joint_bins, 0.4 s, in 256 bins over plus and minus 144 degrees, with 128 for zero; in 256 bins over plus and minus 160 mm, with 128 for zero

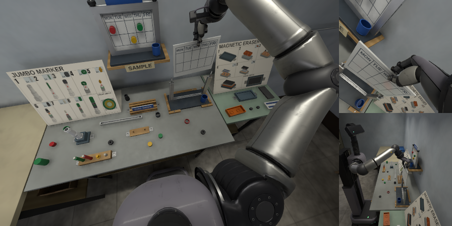R joints 123 53 84 85 -93 -81 31, 567 -227 1164, 0 -4 -100, 100 1 0, 0, tips 13 32 104, 20 43 105, 6 44 105, -8 37 46. Torso joints 753. Base. Head -12 59. Camera 118 -16 1410, 50 -10 -86, -20 -98 0

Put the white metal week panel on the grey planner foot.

127 129 127 130 127 130 129 0 128 128 128 128 128 128 128 128 128 128 128 128 128 128 128 128 128 128
